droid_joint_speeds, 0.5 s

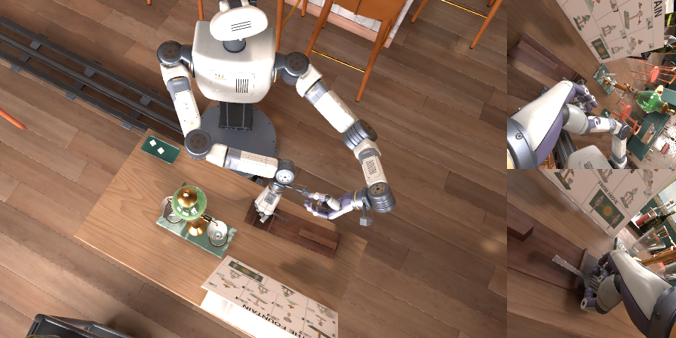R joints 80 -19 -95 64 48 -100 107, 533 172 758, -3 -6 -100, 90 -44 0, 18, tips 17 23 106, 17 68 107, 6 43 71, -10 40 63, -21 39 57. L joints 76 48 -36 62 116 -109 85, 574 289 1069, -32 -95 -5, -42 9 90, 19, tips 15 -30 124, 24 -64 125, 7 -64 126, -10 -40 66, -21 -39 59. Torso joints 545. Base. Camera 1009 76 2407, -36 2 -93, -7 100 5

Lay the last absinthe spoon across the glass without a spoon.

[0.07, 0.06, 0.05, 0.13, 0.01, -0.06, -0.03, 0.86, 0.000, 0.000, 0.000, 0.000, 0.000, 0.000, 0.000, 0.000, -0.010, 0.000, 0.000, -0.007, -0.001, 0.000, -0.004, 0.00, 0.00, 0.00, 0.01, 0.00, 0.00, 0.00, 0.80, 0.000, 0.000, 0.000, 0.000, 0.000, 0.000, 0.000, 0.000, 0.000, 0.000, 0.000, 0.000, 0.000, 0.000, 0.000, 0.000, 0.000, 0.000, 0.000]
